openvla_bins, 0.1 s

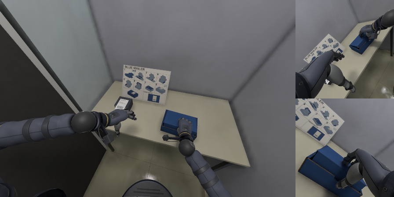R 213 181 706, 12 28 95, 23 -94 25, 57, tips 11 -6 124, 21 67 125, 5 66 125, -13 63 121, -28 79 109. L -110 142 545, 13 63 77, -66 64 -40, 96, tips 15 12 123, 21 -106 124, 4 -107 125, -13 -107 121, -28 -105 102. Base. Camera 747, 0 -69 -73

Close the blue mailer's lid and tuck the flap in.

128 129 128 123 127 129 154 128 128 128 128 128 128 128 128 128 128 128 128 128 128 128 128 128 128 128 128 128 255 128 128 128 128 128 128 128 128 128 128 128 128 128 128 128 128 128 128
